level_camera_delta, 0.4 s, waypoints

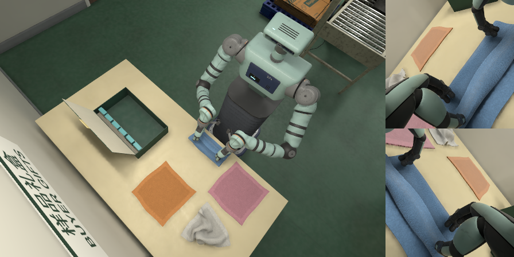R 131 1216 498, 11 98 16, -56 19 -81, 29, tips 13 19 104, 17 60 105, 3 61 105. L 257 1216 379, 15 98 11, 78 -19 59, 32, tips 13 -16 105, 18 -61 106, 3 -61 106. Base. Camera 1257, 7 91 41, 100 -7 0

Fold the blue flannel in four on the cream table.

R498500496500500500496t500503500i501498499m500498499 L497501497500500499482t501490498i499506499m500505499
